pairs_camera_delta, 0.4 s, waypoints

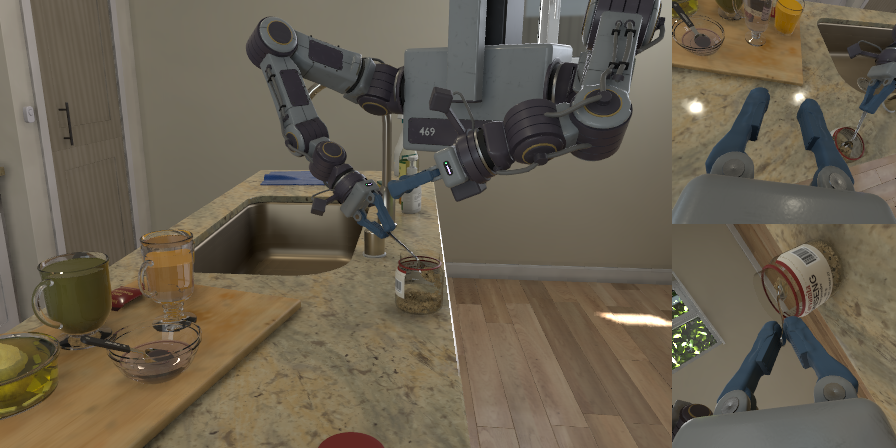R 89 8 1035, 59 72 -36, -44 66 61, 1. L 93 -53 768, -79 31 52, 47 -23 85, 26. Base. Camera 409, -1 -97 -26

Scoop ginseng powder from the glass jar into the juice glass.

R: position x=-26 y=-36 z=+7 rotation rx=-7.2 ry=+3.7 rz=-6.7 grip=-1 | L: position x=+0 y=+0 z=+0 rotation rx=+0.0 ry=+0.0 rz=+0.0 | base forward=+0 left=+0 turn_left=+0.0
